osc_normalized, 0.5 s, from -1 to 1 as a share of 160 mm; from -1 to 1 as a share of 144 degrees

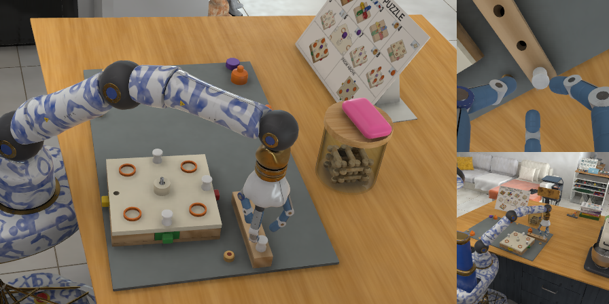R 492 -384 104, -1 1 -100, 38 -92 -2, 42, tips 0 -29 147, 25 15 147, -25 14 146. Base. Camera 17 -1304 1152, 30 71 -64, 94 -32 9

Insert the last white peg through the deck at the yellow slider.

[0.028, -0.016, -0.067, 0.000, -0.002, 0.000, 0.41, 0.000, 0.000, 0.000, 0.000, 0.000, 0.000, 0.000, 0.000, 0.000, 0.000, 0.000, 0.000]
